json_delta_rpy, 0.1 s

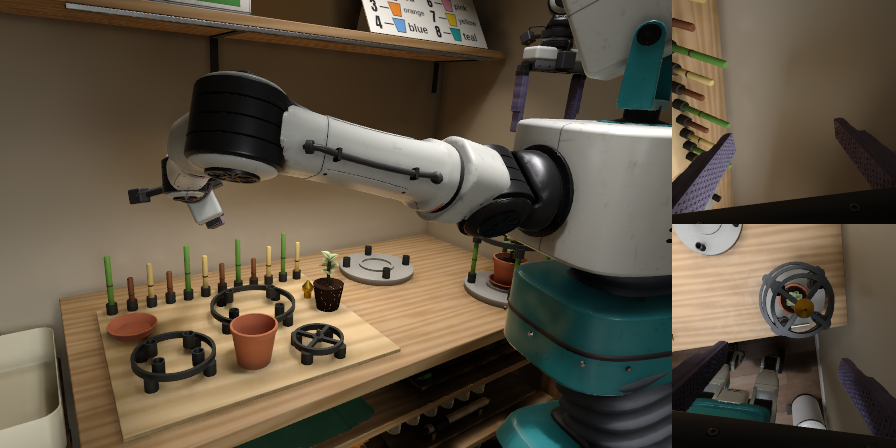R 440 -160 431, 0 0 -100, 0 -100 0, 128. L 525 571 269, 94 -11 -32, 34 38 86, 115. Base. Camera -413 571 483, 92 -28 -28, -28 -96 5

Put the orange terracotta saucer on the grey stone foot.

{"left": {"position": {"x": -2.8, "y": 3.1, "z": -7.9}, "rotation": {"roll": 1.8, "pitch": 0.2, "yaw": -3.8}}}
